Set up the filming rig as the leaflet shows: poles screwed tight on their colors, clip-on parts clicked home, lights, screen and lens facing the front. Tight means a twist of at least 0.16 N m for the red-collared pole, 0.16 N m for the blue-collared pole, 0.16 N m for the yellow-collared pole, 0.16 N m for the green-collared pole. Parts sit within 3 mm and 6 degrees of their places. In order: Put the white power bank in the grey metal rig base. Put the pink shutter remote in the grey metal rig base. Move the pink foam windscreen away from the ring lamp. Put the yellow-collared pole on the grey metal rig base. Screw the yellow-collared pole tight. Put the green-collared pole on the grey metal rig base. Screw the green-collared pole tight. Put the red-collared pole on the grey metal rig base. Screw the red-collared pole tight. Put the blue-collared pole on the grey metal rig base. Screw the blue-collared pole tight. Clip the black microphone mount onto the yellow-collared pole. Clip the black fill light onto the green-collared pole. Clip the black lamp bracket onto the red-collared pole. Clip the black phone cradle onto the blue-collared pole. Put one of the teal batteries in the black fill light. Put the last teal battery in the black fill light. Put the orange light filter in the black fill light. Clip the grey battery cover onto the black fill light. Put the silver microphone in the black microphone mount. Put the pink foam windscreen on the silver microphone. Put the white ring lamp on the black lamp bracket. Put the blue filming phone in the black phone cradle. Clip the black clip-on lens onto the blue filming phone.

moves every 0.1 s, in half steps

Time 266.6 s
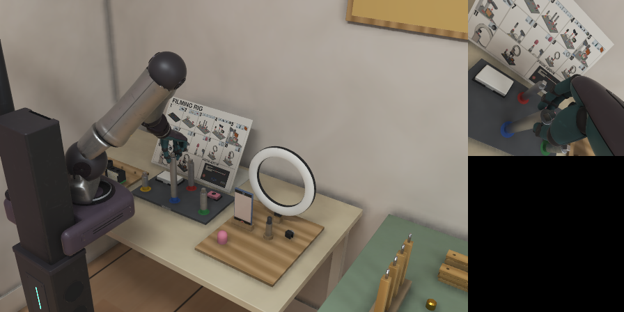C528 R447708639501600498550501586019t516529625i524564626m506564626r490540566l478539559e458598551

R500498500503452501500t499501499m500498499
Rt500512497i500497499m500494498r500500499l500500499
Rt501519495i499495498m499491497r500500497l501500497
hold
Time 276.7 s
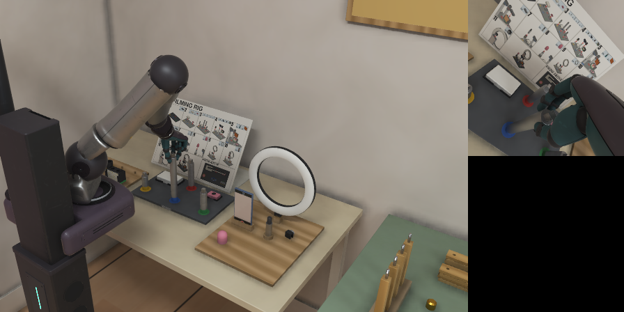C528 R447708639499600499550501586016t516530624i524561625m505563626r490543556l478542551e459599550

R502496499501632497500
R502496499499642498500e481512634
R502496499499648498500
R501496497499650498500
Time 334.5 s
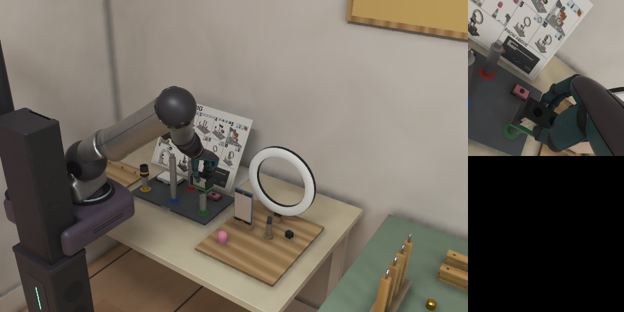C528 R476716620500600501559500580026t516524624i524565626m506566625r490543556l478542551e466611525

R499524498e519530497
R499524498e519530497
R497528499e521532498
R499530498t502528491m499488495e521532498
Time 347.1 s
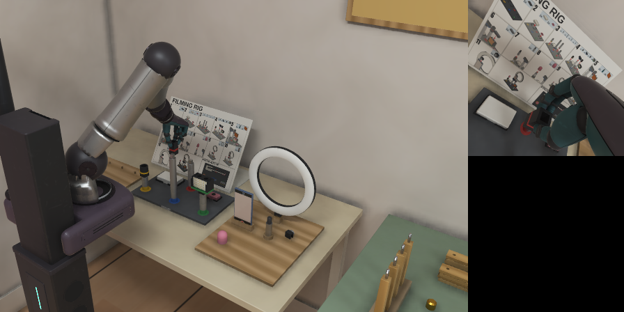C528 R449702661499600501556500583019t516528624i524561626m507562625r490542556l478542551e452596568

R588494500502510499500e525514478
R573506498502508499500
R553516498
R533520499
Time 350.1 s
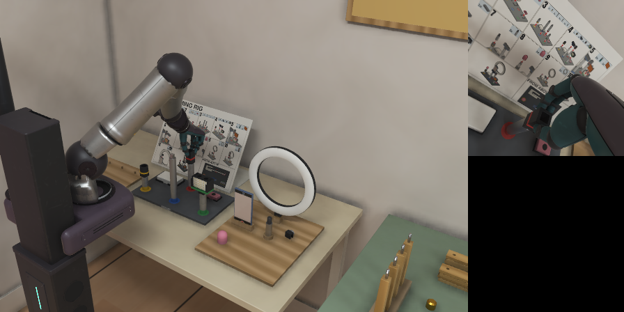C528 R462713661501600500558499581019t516528624i524561626m507562625r490543556l478542551e460604570

R499520498
R498526496
R500530496
Rt503531488
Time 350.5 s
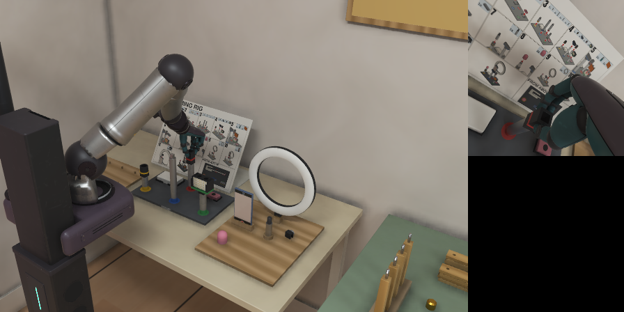C528 R462713661502600501558498581019t516528624i524561625m507561625r490543556l478542551e461605571

R498528496
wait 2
R498520496
R498514496
R498508496
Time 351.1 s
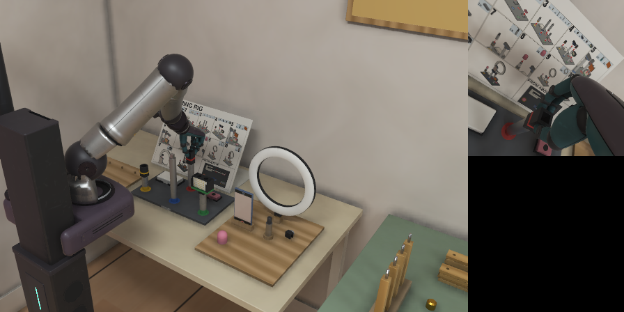C528 R462713661502600501558498581019t515527624i524561625m507561624r490543556l478542551e461605571

R498502496
R498496496500500500500
R498492496
hold
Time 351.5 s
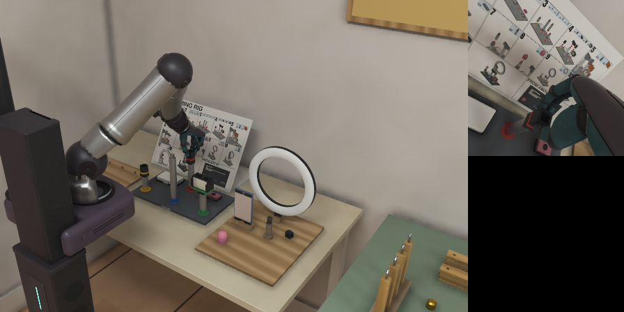C528 R462713661501600500558499581019t516527624i524561626m507562625r490543556l478542551e460604571

hold
hold
R499498498
R499502498t502524492i498488495m499489495
R499504498t500508498i499496499m500496499
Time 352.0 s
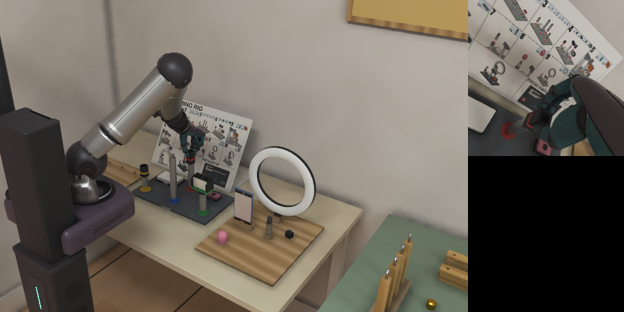C528 R462713661502600501558499581019t516527624i524562625m507562625r490543556l478542551e460604570

Rt500499500i500501500m500501500
Rt500497500i500503500m500503500
Rt500495500i500505500m500505500
Rt500491500i500512500m500511500r500499502l501498502
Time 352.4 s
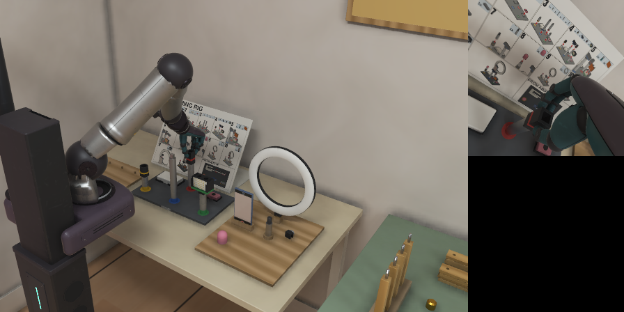C528 R462713661501600500558499581026t515524624i524565626m507565625r490543556l478542551e460604571

Rt500495500i500510500m500509500r500498506l501498505
R499498498t500498500i500505500m499505500r500499504l500499504
Rt500501500r500499503l500499503
Rr500500502l500500502
R499498498
R499494498r500500502l500500502
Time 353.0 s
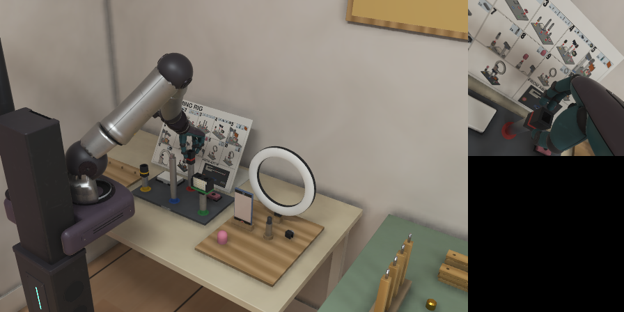C528 R462713661502600500558499581039t515520624i524573626m506574625r490541562l478539557e460604571

R499486498r500500502
R499478498r500500502l500500502e495492489
R499474498r500500502
R501472497l501500501
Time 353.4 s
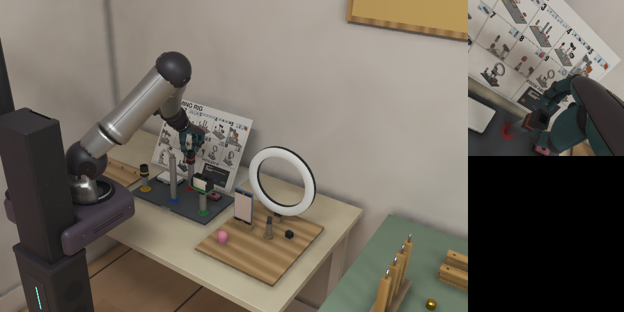C528 R462711661502600500558499581039t515520624i524573626m506574625r490541565l478539559e459602569

R499472498r500499501
R499476498
R499482498
hold
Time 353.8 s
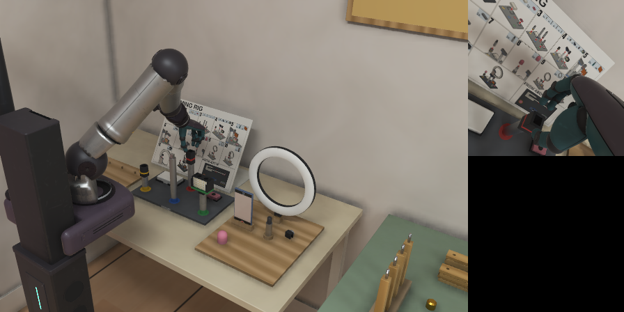C528 R462706661502600500558499581039t515520624i524573626m506574625r490540566l479539559e457600568

hold
hold
R483500502500498500500i499498500
R464504505500494500500t500505499i499496499m500497499r500500499
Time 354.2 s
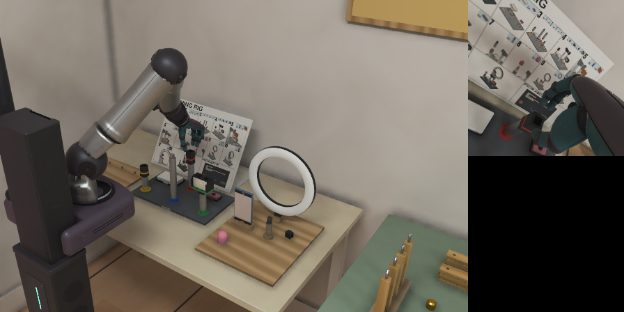C528 R461706661501600500558499582038t515520624i524572626m506574625r490540566l479539559e457600568

R442508510500490500500t499500500i500499500m500499500r500500501
R426512513500486500500t500501500r500500501
R410514517500480500500
R398516521500476500500e500516540
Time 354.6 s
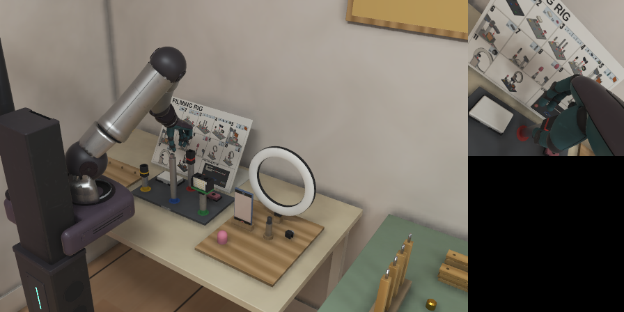C528 R448708664502600500550499587036t515521624i524572626m506573625r490540566l479539559e456600572

R392518522500472500500
R390518523501470502500
R389518521501468502500
R389518521501466502500
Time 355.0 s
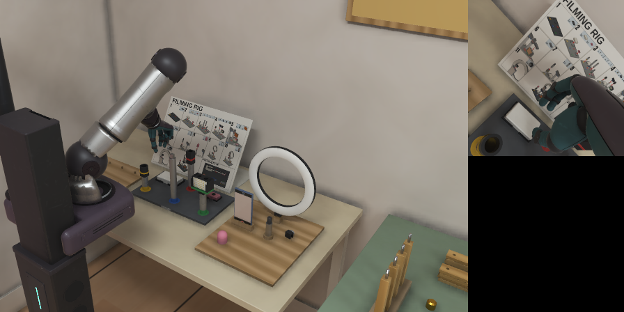C528 R429712668501600501534499594036t515522624i524572626m506573625r490540566l479539559e455603580

R391518520500464500500e495526552
R394518521500464500500e496530554
R396518520500464500500
R396518520501462502500
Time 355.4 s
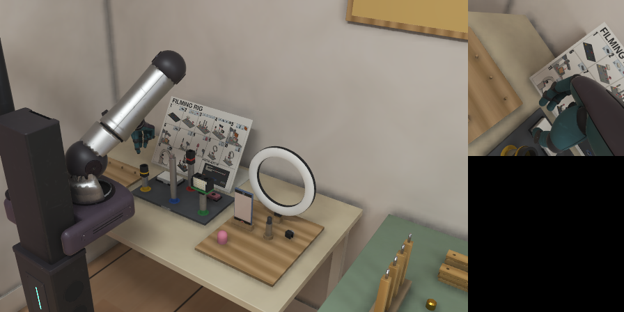C528 R411715673501600501513499599036t515522624i524572626m506573625r490540566l479539559e454608590

R397516519501462502500
R398516521501462502500e479530556
R398516521500462500500e476530558
R396518520500462500500e472532559
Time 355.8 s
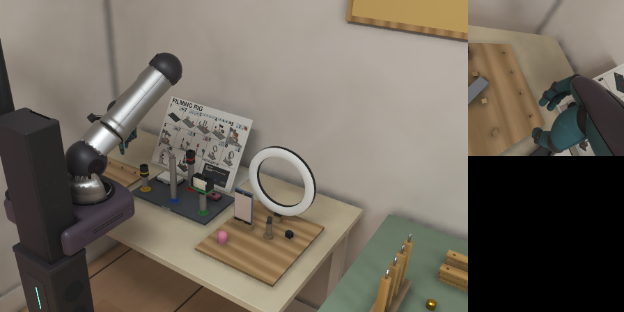C528 R393718677501600501490500599036t515522624i524572626m506573625r490540566l479539559e450612599

R396516520500462500500e468532559
R396516520501464502500
R394516521499464503500
R394516521501464502500
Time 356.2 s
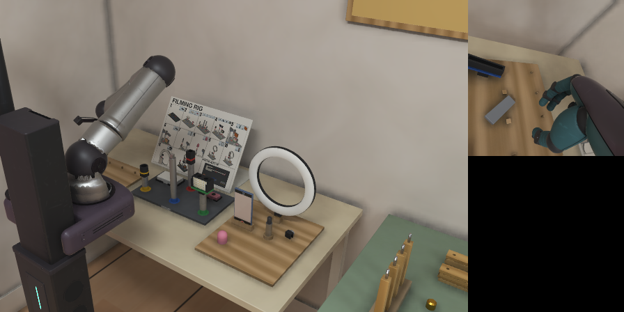C528 R375722681500600500468500595036t515522624i524572626m506573625r490540566l479539559e444617610

R391518520500466500500e449536558
R391518520500468500500e448542556
R391518520500470500500
R396518520501472502500
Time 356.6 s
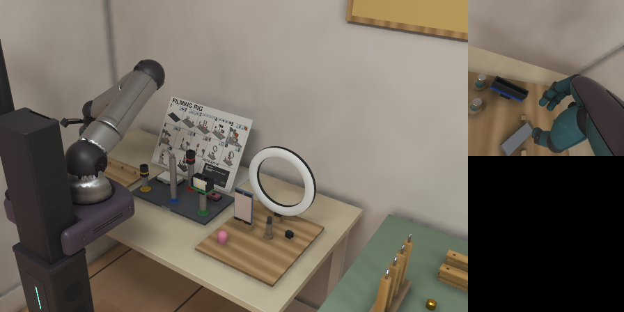C528 R356725685500600500450501587036t515522624i524572626m506573625r490540566l479539559e435624620

R405520517501476502500
R416524516501480502500
R430528513501486502500
R445530510500490500500
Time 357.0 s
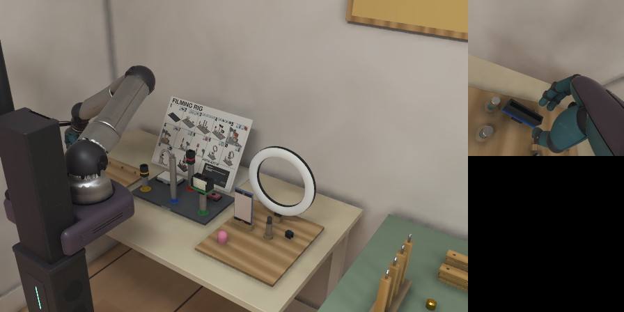C528 R341730688500600500441500580036t515522624i524572626m506573625r490540566l479539559e426631627

R463530506500494500500
R477528503
R488518499503498501500
hold
